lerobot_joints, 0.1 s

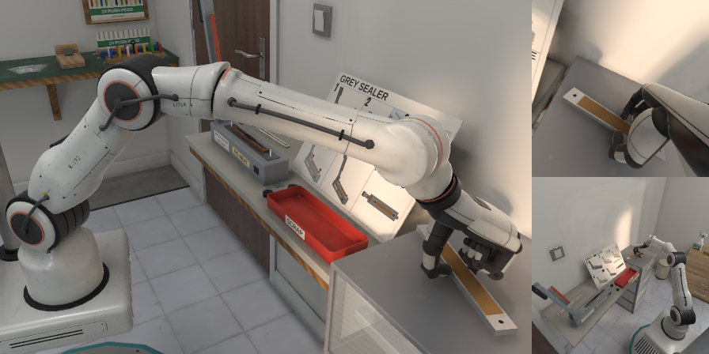R joints 33 36 66 7 52 -48, 742 -354 77, 1 1 -100, 99 -17 1, 15, tips 24 42 154, 24 92 156, 9 65 89, -14 61 80, -31 59 72. Torso joints 349. Base. Camera 255 -848 592, 25 85 -47, 96 -28 0
{"j1.pos": 33.2, "j2.pos": 35.7, "j3.pos": 66.2, "j4.pos": 7.0, "j5.pos": 52.4, "j6.pos": -47.5, "grip.pos": 11, "thumb_x.pos": 24.3, "thumb_y.pos": 41.8, "thumb_z.pos": 154.1, "index_x.pos": 24.5, "index_y.pos": 91.6, "index_z.pos": 155.9, "middle_x.pos": 8.9, "middle_y.pos": 64.5, "middle_z.pos": 88.8, "ring_x.pos": -14.2, "ring_y.pos": 60.8, "ring_z.pos": 79.5, "little_x.pos": -31.1, "little_y.pos": 59.2, "little_z.pos": 72.1, "t1.pos": 348.7, "forward.pos": 0.0, "left.pos": 0.0, "turn_left.pos": 0.0}

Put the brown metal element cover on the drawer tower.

{"j1.pos": 33.2, "j2.pos": 35.8, "j3.pos": 66.3, "j4.pos": 7.2, "j5.pos": 52.1, "j6.pos": -47.6, "grip.pos": 0, "thumb_x.pos": 25.3, "thumb_y.pos": 50.5, "thumb_z.pos": 151.1, "index_x.pos": 25.5, "index_y.pos": 83.6, "index_z.pos": 152.8, "middle_x.pos": 8.9, "middle_y.pos": 64.5, "middle_z.pos": 88.7, "ring_x.pos": -14.3, "ring_y.pos": 61.1, "ring_z.pos": 79.3, "little_x.pos": -30.6, "little_y.pos": 59.1, "little_z.pos": 72.1, "t1.pos": 348.7, "forward.pos": 0.0, "left.pos": 0.0, "turn_left.pos": 0.0}
